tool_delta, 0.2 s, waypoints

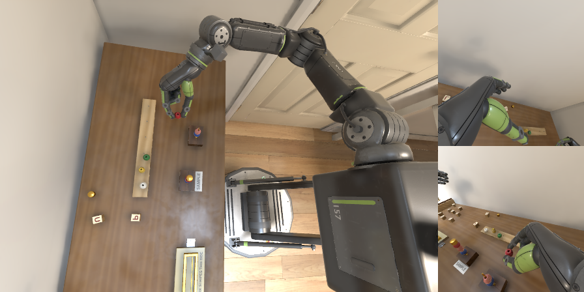R 8 557 221, 12 72 -68, -98 0 -18, 4, tips 15 34 124, 15 62 126, 7 44 65, -10 41 58, -21 41 52. L -102 404 -213, -4 30 95, 97 -24 11, 96, tips 15 12 123, 21 -106 124, 4 -106 125, -13 -107 122, -28 -104 102. Camera 662, 21 95 23, 98 -21 0

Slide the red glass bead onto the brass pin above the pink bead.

R522477503508500492496t500508498i501491497m500500500r500500500l500500500 L500500500500500500500
